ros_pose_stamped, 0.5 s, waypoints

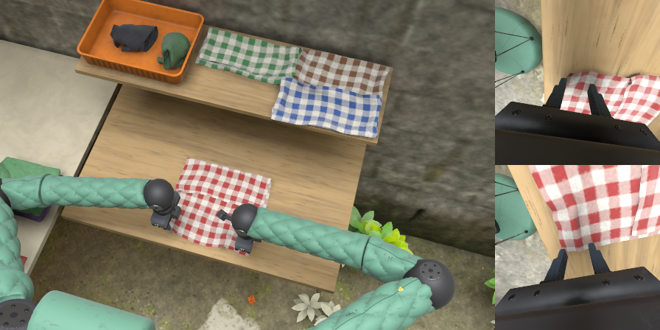R 565 -158 40, 6 0 -100, 100 1 6, 41. L 566 95 40, 5 -3 -100, 100 -6 5, 41. Base. Camera -19 -317 1705, 45 12 -89, 28 -96 1
right_pose: {position: {x: 0.5648, y: -0.1581, z: 0.0398}, orientation: {x: 0.705, y: 0.709, z: 0.019, w: 0.022}}
right_gripper: {position: 0.0407}
left_pose: {position: {x: 0.5663, y: 0.0950, z: 0.0402}, orientation: {x: 0.729, y: 0.684, z: 0.008, w: 0.029}}
left_gripper: {position: 0.0409}
base: {forward: 0.0000, left: 0.0000, turn_left: 0.000}

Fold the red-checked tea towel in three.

right_pose: {position: {x: 0.5548, y: -0.1570, z: 0.0153}, orientation: {x: 0.705, y: 0.709, z: 0.000, w: 0.003}}
left_pose: {position: {x: 0.5634, y: 0.0962, z: 0.0164}, orientation: {x: 0.730, y: 0.684, z: -0.002, w: 0.001}}
